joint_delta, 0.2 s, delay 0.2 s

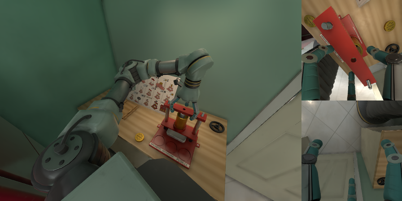R joints 81 59 -66 123 -135 134 126, 399 -289 190, 0 0 -100, 37 93 0, 142, tips 0 -82 147, 71 41 147, -71 41 147. L joints 93 40 -74 110 -134 134 33, 462 187 235, 3 2 -100, 98 19 4, 89, tips 0 49 147, 47 -28 147, -47 -28 147. Torso joints 310. Base. Head 44 39. Camera 88 58 595, 56 53 -64, 69 -72 0

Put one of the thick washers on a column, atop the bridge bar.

L500500500500500500501490t500499499i494504499m507504500 B500500500
